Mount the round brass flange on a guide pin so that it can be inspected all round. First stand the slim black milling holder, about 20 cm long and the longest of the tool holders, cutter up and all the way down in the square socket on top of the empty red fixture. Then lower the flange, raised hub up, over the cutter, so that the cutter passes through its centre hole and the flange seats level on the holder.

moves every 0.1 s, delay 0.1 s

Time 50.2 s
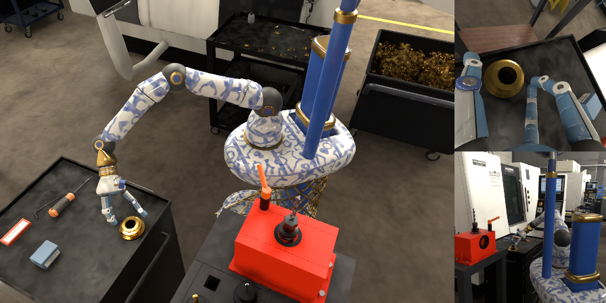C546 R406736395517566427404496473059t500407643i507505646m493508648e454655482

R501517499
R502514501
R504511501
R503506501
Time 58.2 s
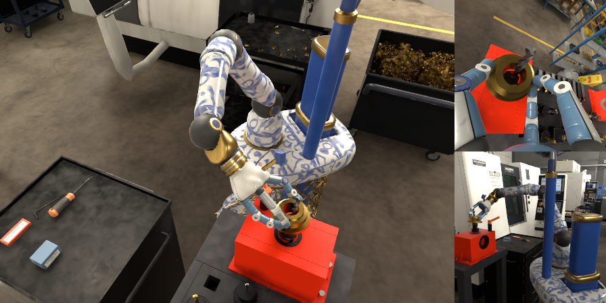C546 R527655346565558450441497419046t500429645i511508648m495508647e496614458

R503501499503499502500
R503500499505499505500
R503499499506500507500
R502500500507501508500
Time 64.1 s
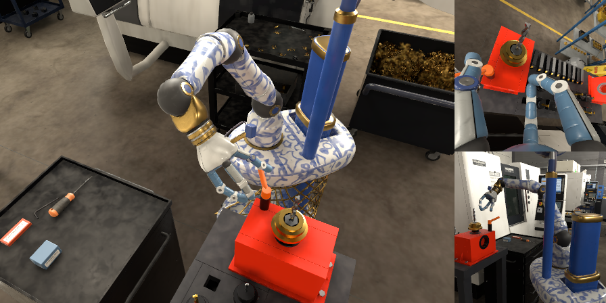C546 R507644355557570457442497419057t500409643i509500646m494506647e496614458

done
